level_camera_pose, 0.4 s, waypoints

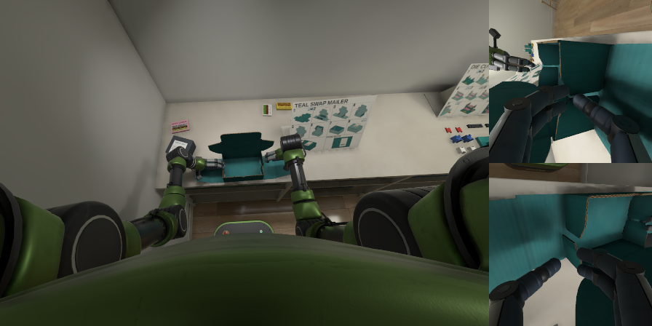R 135 879 390, -49 86 11, -87 -47 -14, 19, tips 0 -21 144, 12 16 145, -12 15 145. L -125 920 365, 91 40 6, -40 91 -2, 6, tips 0 12 146, 12 -11 146, -12 -12 147. Base. Camera 978, 0 92 39, 100 0 0
R534720347451586511413453486019t500500500i500500500m500500500 L469730341591540506460591498006t500500500i500500500m500500500 B500500500

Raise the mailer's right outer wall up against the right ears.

R559720345437577507423438486024t500500502i500504501m500505501 L469731341591541507459591498000t500499500i500514494m500513495
